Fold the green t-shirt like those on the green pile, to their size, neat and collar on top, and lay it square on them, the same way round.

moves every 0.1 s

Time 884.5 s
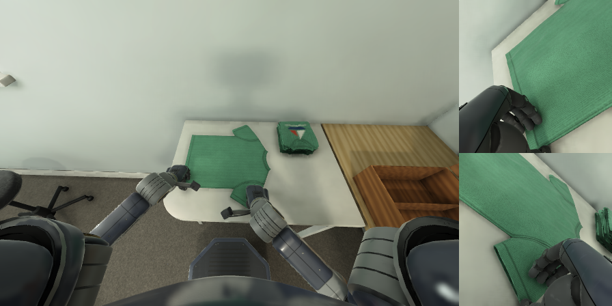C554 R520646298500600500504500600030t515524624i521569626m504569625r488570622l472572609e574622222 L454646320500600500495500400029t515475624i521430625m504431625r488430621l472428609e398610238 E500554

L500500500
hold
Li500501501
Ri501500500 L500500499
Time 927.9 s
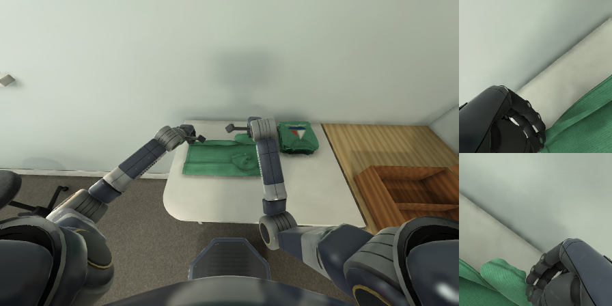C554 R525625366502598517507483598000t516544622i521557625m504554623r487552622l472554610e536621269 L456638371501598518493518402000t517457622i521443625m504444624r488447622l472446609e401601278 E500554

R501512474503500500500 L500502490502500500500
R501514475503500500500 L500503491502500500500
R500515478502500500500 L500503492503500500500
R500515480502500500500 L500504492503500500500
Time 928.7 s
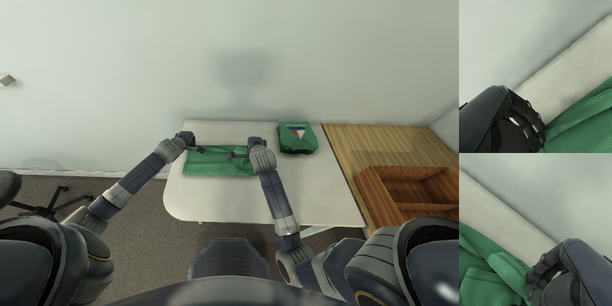C554 R524636351502597524507476597000t516544622i521557625m504554623r487552622l472554610e547628248 L456641365501597524494524403000t516457622i521443625m504444624r488447622l472446609e401607269 E500554

R500500499
hold
hold
R501501496 L500500498
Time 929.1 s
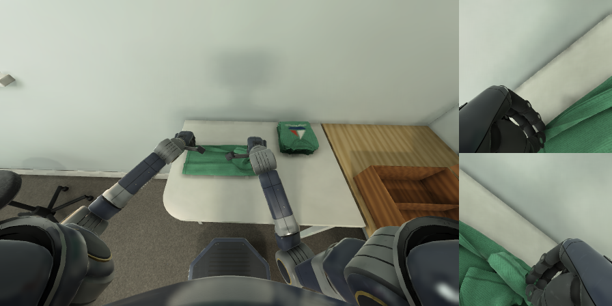C554 R525636351502597524507476597000t516544622i521557625m504554623r487552622l472554610e547628248 L456641365501597524494524403000t516457622i521443625m504444624r488447622l472446609e401607268 E500554

R501503494501500500500 L500501497
R500505492 L500501496
R500505490 L500501496
R501505490 L500501496
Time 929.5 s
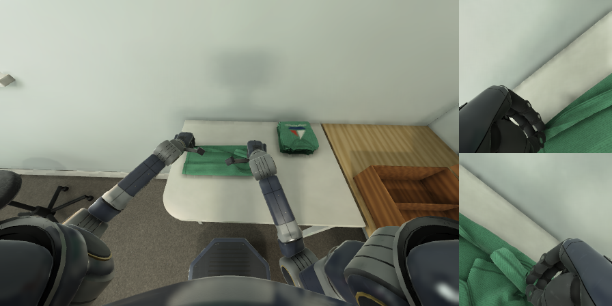C554 R524638347502597524507475597000t516544622i521557625m504554623r487552622l472554610e549628244 L455642364501597524494524403000t516457622i521443625m504444624r488447622l472446609e401608267 E500554

R501505491 L500501496
R500505492 L500501496
R500504493 L500501497
R500502495
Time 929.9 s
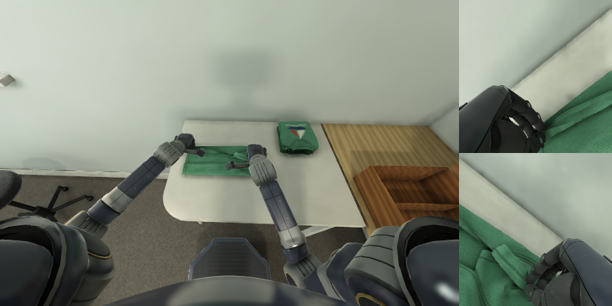C554 R524640344502597524507475597000t516544622i521557625m504554623r487552622l472554610e552628241 L455643363501597524494524403000t516457622i521443625m504444624r488447622l472446609e401608266 E500554

hold
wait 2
R501500497 L500499498
R501500495
R501500494 L501499497
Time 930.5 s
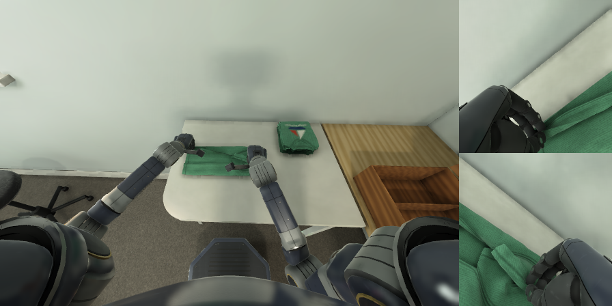C554 R524640343502597524507476597000t516544622i521557625m504554623r487552622l472554610e552628240 L455643363501597524494524403000t516457622i521443625m504444624r488447622l472446609e401608265 E500554

R501500493
R500501493 L500500498
R500501495 L500500498
R501500497 L501499498
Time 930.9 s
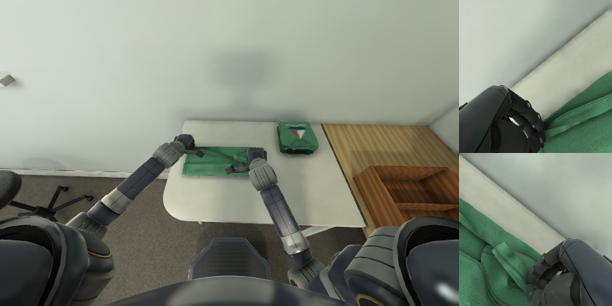C554 R524641341502597524507475597000t516544622i521557625m504554623r487552622l472554610e554628238 L455643362501597524494524403000t516457622i521443625m504444624r488447622l472446609e401609265 E500554

R501499498
hold
hold
hold
R500500499498500500500t501508497 L500499498499500500500t500492497
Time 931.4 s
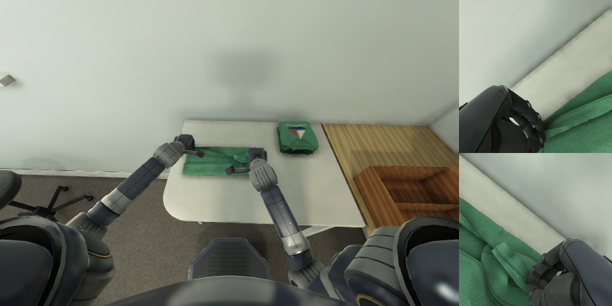C554 R524641341502597524507475597000t516544622i521557625m504554623r487552622l472554610e554628238 L455643362501597524494524403000t516457622i521443625m504444624r488447622l472446609e401609265 E500554

R500499498496500501500t500507498i500493498 L500499497497500500500t500493498i499508498
R500499497496500501500t500503499i500495498m500501500r500502500l500502500 L500499498496500500500t500496499i499505498m501500500r500498500l500498500e495492509
R500499497496500500500t499494501i500500499m500505501r500507500l500505500 L501499498495500500500t499505501i499499499m500496501r500494500l500494500
R501500498495500500500t499489502i500504500m500508502r500509500l500510500 L501499497495500500500t499511502i500495500m500494502r500491500l501493500
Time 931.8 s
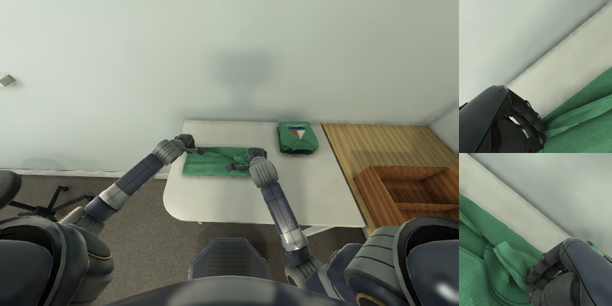C554 R524641340501598517507482598000t516541622i521557624m504557624r487556622l472557610e552628240 L455643361501599517493517402001t516459623i521443625m504442624r488444621l472442609e400606268 E500554

R501500498495500500500t499488503i500505501r500508500l501506499 L500499497496500500500t499511502m500495501l500493500
R500499497496500500500t500490502i500507501m500506501r500507500l501507500 L500499498496500501500t499510502i500493501m500495501r500493500l500492500
R500499497496500500500m500504500l500505500 L500499498495500501500t500505500i500496500l500495500
R500499498495500501500t500495500i500505500m500505500r500505500l499507500 L500499497495500500500t500505500i500495500m500495500r500495500l500494500
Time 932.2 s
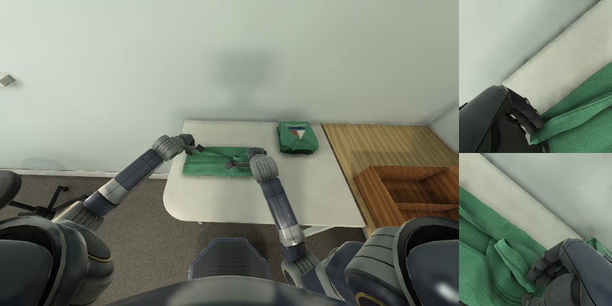C554 R524641339501599511507488599018t515530625i521563625m504563625r487564622l473565609e550628243 L455643360501599511493511401018t515469625i521437625m504437626r488436621l472434609e399604271 E500554

R500499498495500501500t500497500i500502500m500502500r500502500l499504500 L501499497496500500500t500503500i500498500m500497500r500498500l500498500
R501500497496500500500t500495500i500505500m500505500r500505500l500505500 L500499498496500500500t500505500i500495500m500495500r500495500l500495500
R500500497496500500500t500497500i500503500m500503500r500503500l500503500 L500499498496500500500i500497500
R500500498495500500500t500494500i500506500m500506500r500505500l500505500 L501500497496500501500t500506500i500494500m500495500r500494500l500494500
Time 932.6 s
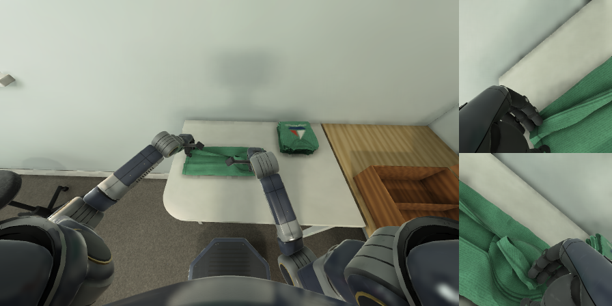C554 R524641338500600503507497600028t515525625i521569625m504569625r487569622l472571609e548628246 L455643359500600504493504400028t515475624i521431625m504431626r488431622l472429609e399602273 E500554

R501499498495500500500t500497500i500503500m500503500r500502500l500503500 L501500497495501501500t500503500i500497500m500497500r500497500l500497500
R501499498496500500500t500494500i500505500m500505500r500505500l500505500 L500499498495500500500t500505500i500495500m500495500r500495500l500495500
R500499497496500501500t500496500 L500499498496500500500
hold
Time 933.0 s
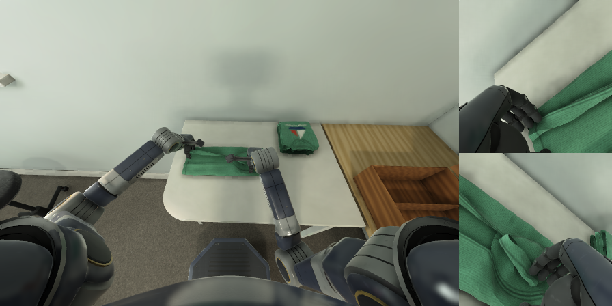C554 R524641337500600497507503600038t515520625i521573625m504573625r487574622l472576609e546628249 L455643358500600497493497400037t515479624i521427625m504427626r488426622l472424609e399600276 E500554

hold
R501500499
hold
hold
hold
L501499499
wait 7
R500500496 L500499497499500500500
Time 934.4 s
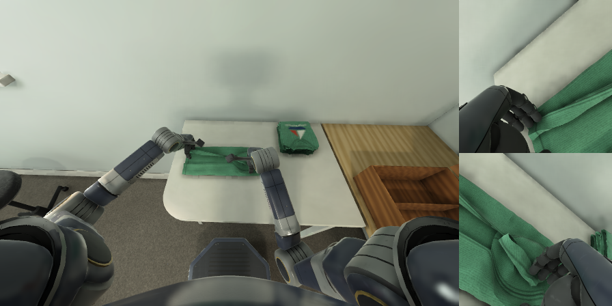C554 R524641336499600497507503600040t515519625i521574625m504574625r487575622l472576609e546628249 L455643358500600497493497400039t515480624i521426625m504426626r488425622l472423609e399600276 E500554

R500500493499500500500 L500499494498500500500
R499500491 L500499493498500500500
R499500491499500500500 L500500493498500500500
R499500491 L500500493498500500500
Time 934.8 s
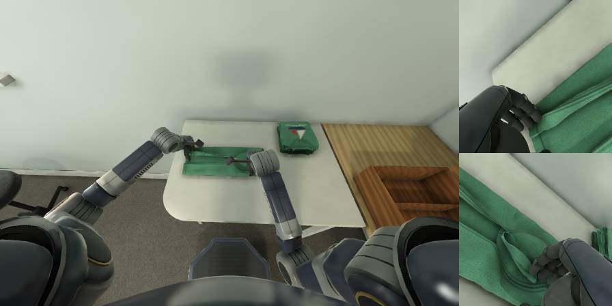C554 R523641333500600495507505600040t515519625i521574625m504574625r487575622l472576609e547628247 L454643355500600494493494400039t515480624i521426625m504426626r488425622l472423609e398600276 E500554

R499500491499500500500 L501499493498500501500
R500500492498500500500 L501499493498500501500
R500500492 L501499493498500500500
R499500491499500500500 L500500493498500500500e498497500
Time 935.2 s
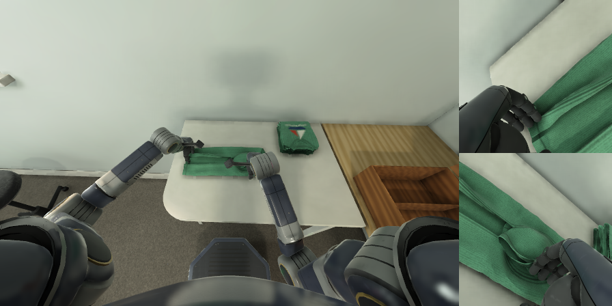C554 R523641329500600493507507600040t515519625i521574625m504574625r487575622l472576609e548628245 L455643352499600490493490401039t515480624i521426625m504426626r488425622l472423609e398600275 E500554

R499500491499500500500 L500500493498500500500
R500500492 L500499493498500500500
R500500492499500500500 L500499493498500500500
R499500491498500500500 L500499494498500500500
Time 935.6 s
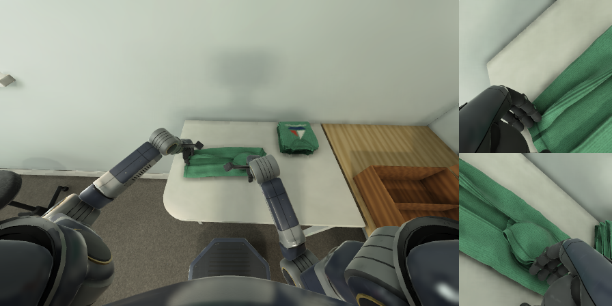C554 R522641326500600492507508599040t515519625i521574625m504574625r487575622l472576609e550628244 L454643349499599487493487401039t515480624i521426625m504426626r488425622l472423609e397600275 E500554

R499500491 L500499494498500500500
R499500492 L500499493498500501500
R499499491499499500500 L500499493
R499496491500497501500 L499496496500503500500
